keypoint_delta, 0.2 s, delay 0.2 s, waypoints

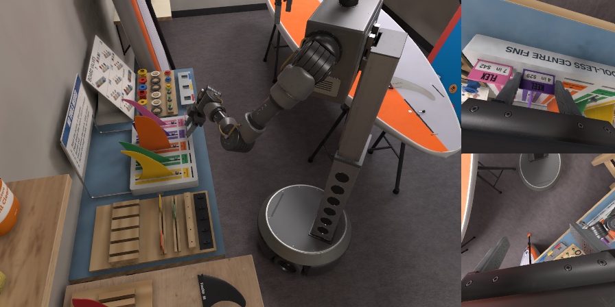R 200 598 1317, 0 100 0, -46 0 -89, 110. L -211 1050 1145, -55 83 -9, 17 0 -99, 59. Base. Camera 1105, -1 73 68, 100 1 0

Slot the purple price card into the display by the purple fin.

R500500501 L500499500502501493500501507 B500500500
